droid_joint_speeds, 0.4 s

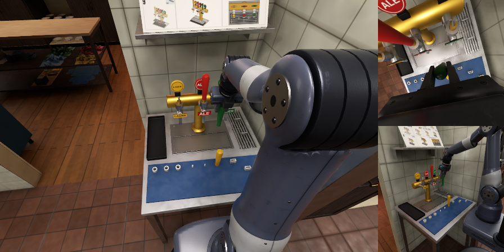R joints 8 17 91 2 54 -5, 515 -54 295, 31 -2 -95, -5 -100 0, 29. Torso joints 511. Base. Head -8 47. Camera 19 143 756, 67 -9 -74, -13 -99 0

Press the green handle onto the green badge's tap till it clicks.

[0.13, 0.13, -0.75, 0.01, 0.61, -0.02, 0.81, 0.000, 0.000, 0.000, 0.000, 0.00, 0.00]
